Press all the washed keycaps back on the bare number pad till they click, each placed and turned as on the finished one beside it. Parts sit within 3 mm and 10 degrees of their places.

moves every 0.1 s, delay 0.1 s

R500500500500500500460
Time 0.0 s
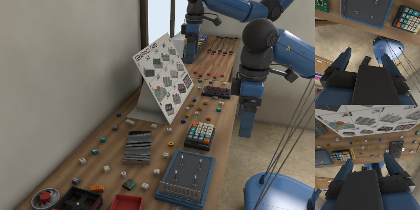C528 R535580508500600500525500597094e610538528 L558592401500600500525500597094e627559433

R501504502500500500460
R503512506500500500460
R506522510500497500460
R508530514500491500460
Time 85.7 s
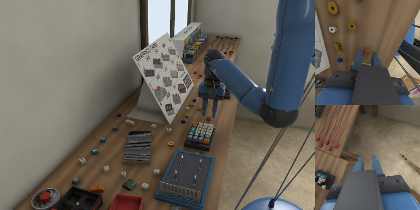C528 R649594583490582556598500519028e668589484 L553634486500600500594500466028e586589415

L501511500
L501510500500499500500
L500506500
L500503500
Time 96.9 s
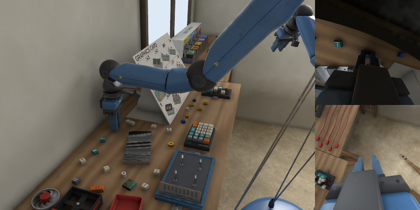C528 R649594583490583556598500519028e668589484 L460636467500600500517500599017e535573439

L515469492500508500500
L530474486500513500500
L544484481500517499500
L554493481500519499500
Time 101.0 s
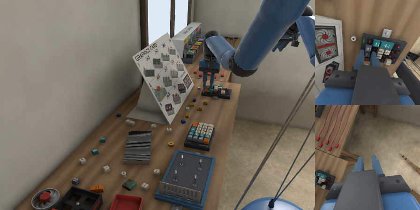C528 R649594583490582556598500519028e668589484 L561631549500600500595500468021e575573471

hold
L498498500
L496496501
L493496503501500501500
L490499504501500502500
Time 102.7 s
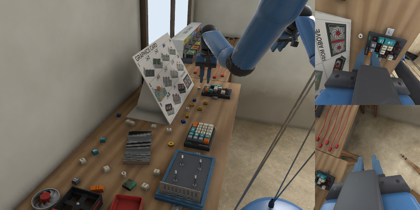C528 R649594584490583555598500519028e668589485 L556621547500600500596500473027e573574469

L481487453501485500500
L478495448503484501500
L477499448504484501500
L478500447505484501500
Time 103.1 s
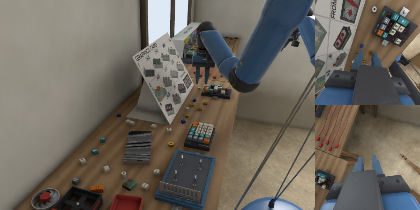C528 R649594583489582556598500519028e668589484 L547617525499600504600502496028e573583450

L478500446505483502500
L478500446503483502500
L477500446501484501500
L477500446502484501500
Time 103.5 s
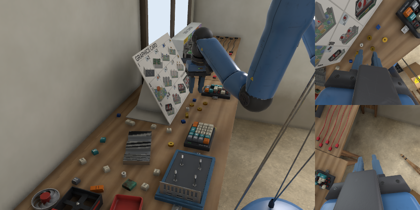C528 R649594583489582556598500519028e668589484 L538617501495599509598503521028e577588431

L477500446504484503500
L477500446502484503500
L477500445500483501500
L477500445499483500500
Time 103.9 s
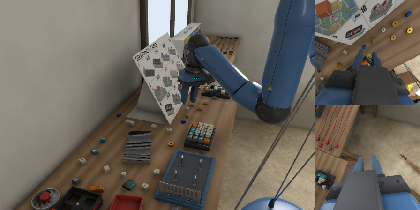C528 R649594583489582556598500519028e668589484 L528617477490599511589504545028e586589418

L477501445499484501500
L477501444499484501500
L477500445498483501500
L477500445498483501500
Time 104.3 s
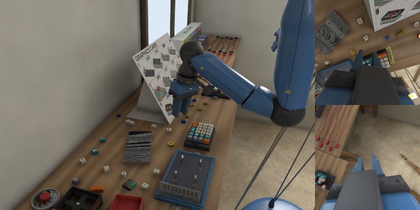C528 R649594583489582556598500519028e668589484 L518617453487599507575505566028e592589416

L477500444498484501500
L478500444498484500500
L478500445498484500500
L478502445498483498500
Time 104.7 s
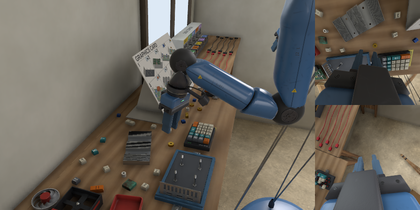C528 R649594583489582556598500519028e668589484 L508617428486599502557506582028e590589419

L479506446499483495500
L482516454500484494500
L487527465500484494500
L493530479500487493500
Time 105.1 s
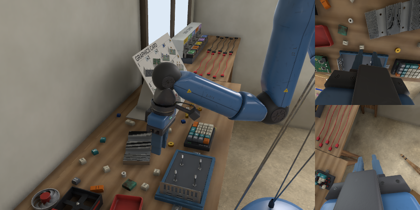C528 R649594583489582556598500519028e668589484 L501625409494600500535502593028e580589420

L498526491500491494500
L500518498500495497500
L500511500
L500505500
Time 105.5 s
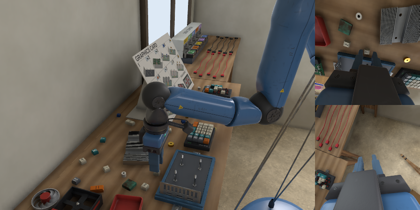C528 R649594583490583556598500519028e668589484 L500633406500600500527500596028e578589419

L501502500
hold
hold
hold
L500505499500497500500
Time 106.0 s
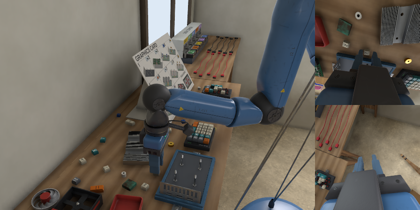C528 R649594583490582556598500519028e668589484 L500634406500600500527500596028e578589419

L500511499500494500500
L500510500
L500506500
L500503500500499500500
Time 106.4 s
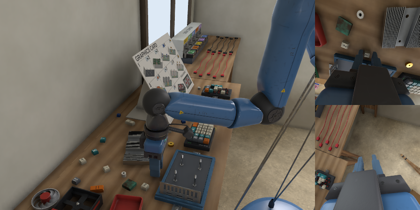C528 R649594583490582556598500519028e668589484 L500638406500600500522500598028e579589419

hold
hold
L500499500500500500485
hold
hold
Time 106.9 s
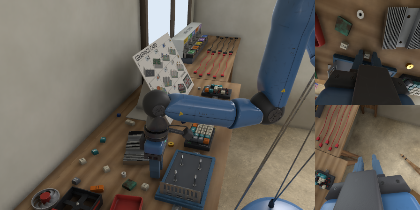C528 R649594583490582556598500519028e668589484 L500638406500600500521500598028e579589419

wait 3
L500500500500500500495
hold
hold
L500491500
L501481501500501500500
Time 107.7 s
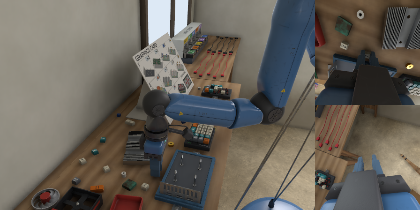C528 R649594583490582556598500519028e668589484 L500638406500600500521500598017e579589419

L502472504499504503500
L504466510499507505500
L510465523499512506500
L515470536499515506500
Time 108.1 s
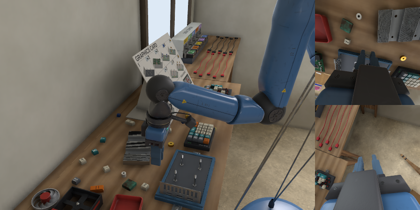C528 R649594583490582556598500519028e668589484 L502624410494600499529503596017e582589420

L519482547500517506500
L521492553502517505500
L522498555502517503500
L522500555502517501500
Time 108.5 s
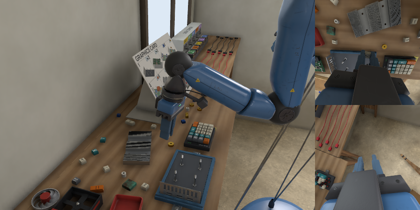C528 R649594583490583556598500519028e668589484 L509617428486599501549506587017e591589419

L522501555502517500500
L522501556502517499500
L523501556502517499500
L523501556501517499500
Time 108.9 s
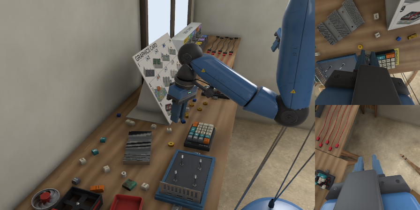C528 R649594583490582556598500519028e668589484 L520617455486599507572505569017e592589415

L523501556501517499500
L524501555501517499500
L524501555501517499500
L525501555501517499500
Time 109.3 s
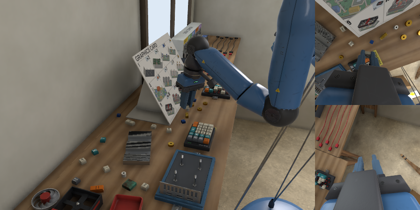C528 R649594583490582556598500519028e668589484 L529617477489599510586505551017e586589417

L526500554499517498500
L527500553496517497500
L528501553497517497500
L529501552499517498500
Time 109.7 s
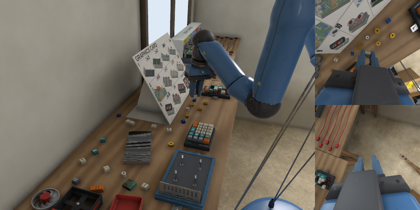C528 R649594583490582556598500519028e668589484 L541617503495599509597503524017e577588434

L530500551498517499500
L532500549495517499500
L534501547494517498500
L535502545495517498500
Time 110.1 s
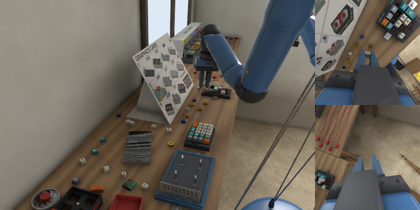C528 R649594583490582556598500519028e668589484 L555618525498600504600502498017e576583452

L533509538497516499500
L528516530499516499500
L517519517500513499500
L507518506501509500500
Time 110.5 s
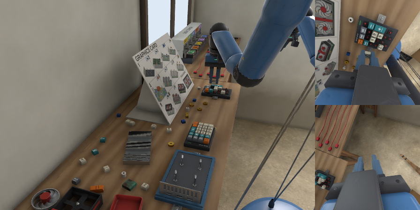C528 R649594583490583555598500519028e668589484 L568623541500600499597500474017e578578463

L502514501501505500500
L500508500
L499503500
L500501500
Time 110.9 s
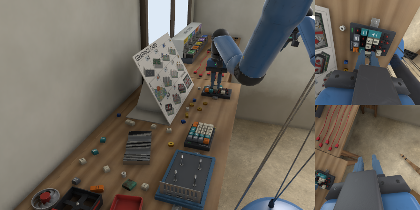C528 R649594583490582556598500519028e668589484 L569628542500600500595500468017e578578463

hold
L500500500
hold
hold
L500504500
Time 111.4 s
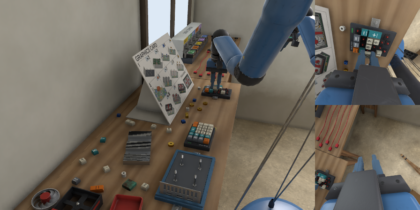C528 R649594583490582556598500519028e668589484 L569628542500600500595500468017e578578463

L501507500
L501507500500501500500
L500505500500501500510
L500502500500500500504
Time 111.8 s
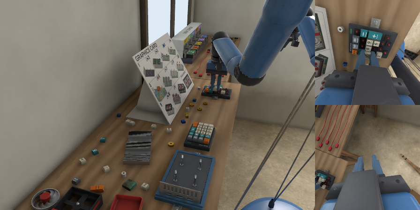C528 R649594583490583556598500519028e668589484 L569631542500600500594500467017e578578463

hold
L500500500
hold
hold
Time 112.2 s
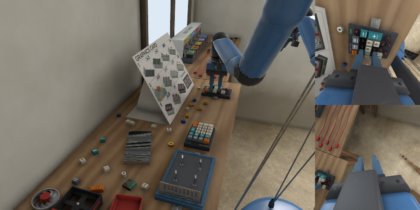C528 R649594583490582556598500519028e668589484 L569631542500600500595500467021e578578463

hold
L501498499
L503496498
L508496497500500499500
L510499496499500498500
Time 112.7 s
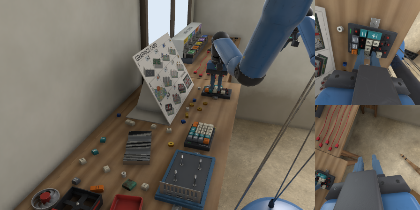C528 R649594583490583556598500519028e668589484 L570630541500600500595500467021e579579462

L507506497499500498500
L503513499
L500515500
L500519500
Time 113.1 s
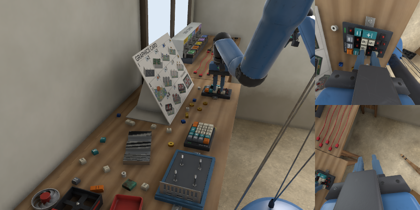C528 R649594583489582556598500519028e668589484 L572631541502600499595498468021e579579462

L500520499
hold
hold
hold
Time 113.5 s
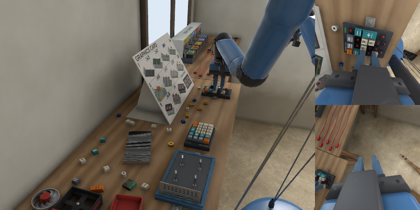C528 R650594582489582556598500519028e668589484 L572631541501600501595499468021e579579462

L500502498499500499500
L498486495499500501507
L495477484499496501500
L492479469500492500500
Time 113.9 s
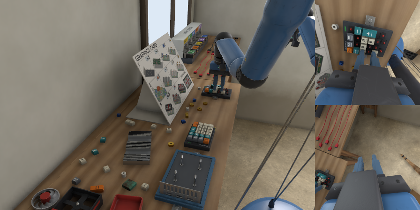C528 R649594583490583555598500519028e668589485 L572627539500600500595500468021e579581459

L486489456500487500500
L480495450501483500500
L474499449503482500500
L471501451504481500500
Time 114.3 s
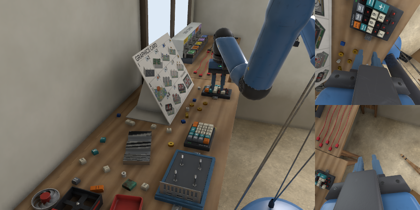C528 R650594583489582556598500519028e668589484 L565623519500600502599501489028e579587440

L468501453502481501500
L466500454500481501500
L464499455500482500500
L462500456500482500500
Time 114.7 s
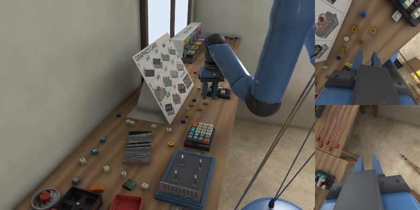C528 R649594583489583556598500519028e668589484 L550623499498600505598501518028e581589424

L459500458499481501500
L457500460499481501500
L455500462500481501500
L454500464499481501500
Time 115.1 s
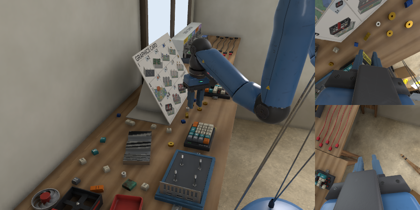C528 R649594583489582556598500519028e668589484 L535623482497600504591501542028e583589420

L452500466499482501500
L450500468499482500500
L449500470500481500500
L448500472499481500500
